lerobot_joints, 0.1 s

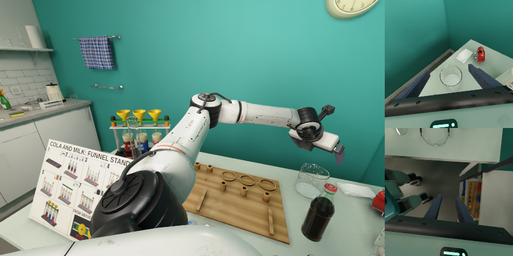R joints 125 58 -113 127 107 -74 11, 377 -190 197, 12 17 -98, 81 -59 0, 42. L joints 112 64 -119 79 -114 46 -131, 670 538 217, 69 27 -67, 36 -93 0, 124. Torso joints 395. Base. Head 80 23. Camera 86 91 550, 16 91 -39, 98 -17 0
{"right_j1.pos": 125.0, "right_j2.pos": 58.3, "right_j3.pos": -112.5, "right_j4.pos": 127.2, "right_j5.pos": 106.7, "right_j6.pos": -74.2, "right_j7.pos": 10.8, "right_grip.pos": 33, "left_j1.pos": 112.4, "left_j2.pos": 63.8, "left_j3.pos": -118.9, "left_j4.pos": 79.0, "left_j5.pos": -113.6, "left_j6.pos": 46.2, "left_j7.pos": -130.5, "left_grip.pos": 97, "t1.pos": 395.1, "forward.pos": 0.0, "left.pos": 0.0, "turn_left.pos": 0.0, "pan.pos": 80.0, "tilt.pos": 23.0}

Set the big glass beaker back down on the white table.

{"done": true}
